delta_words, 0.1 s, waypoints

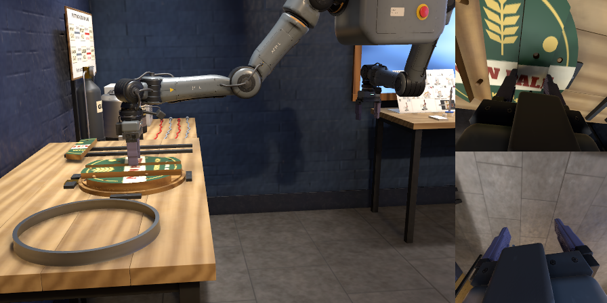R 657 349 2125, 0 100 0, 93 0 36, 94. L -291 338 1340, 0 100 1, -9 -1 100, 56. Base. Camera 1208, 0 23 97, 100 2 0

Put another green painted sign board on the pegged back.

L right 0 tipnear 1 close 10 B500500500
